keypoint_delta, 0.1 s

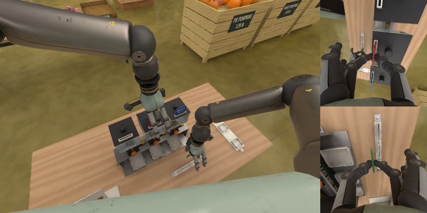R 174 733 226, 3 100 -7, 45 -7 -89, 0, tips 0 -11 144, 23 78 145, 0 5 146, -23 78 145. L -24 461 281, 7 99 -15, -45 16 88, 0, tips 0 9 144, 23 -79 145, 0 -7 146, -23 -78 145. Base. Camera 865, 0 80 60, 100 0 0

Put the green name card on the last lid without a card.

R500500500499500503503500495t500510496i500501500m500483491r500500499 L501501499500501501500501501t500488495i500500500m500518491r500500500 B500500500
